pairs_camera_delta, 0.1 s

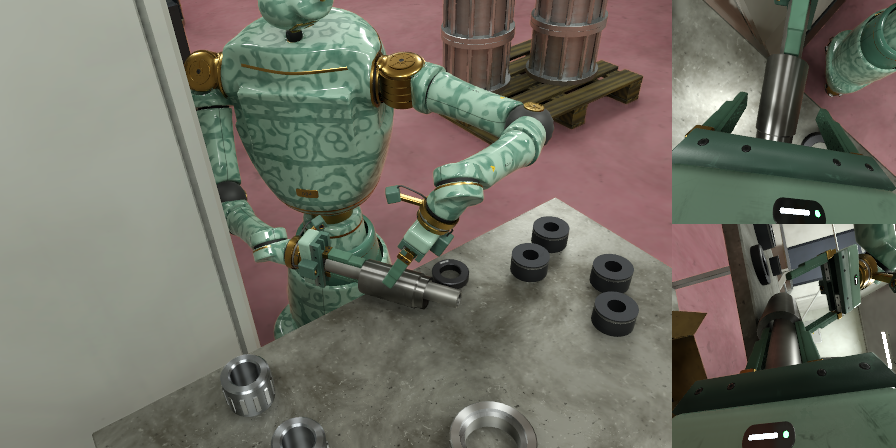R 46 90 1165, 88 22 -41, -9 -78 -62, 32. L 123 77 1108, -37 67 65, 49 -46 74, 96. Camera 838, -10 -78 -62

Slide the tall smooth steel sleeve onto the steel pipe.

R: position x=+0 y=-5 z=-2 rotation rx=-0.9 ry=+0.9 rz=-1.1 grip=-31 | L: position x=+10 y=-19 z=-8 rotation rx=-4.9 ry=+6.0 rz=+2.2
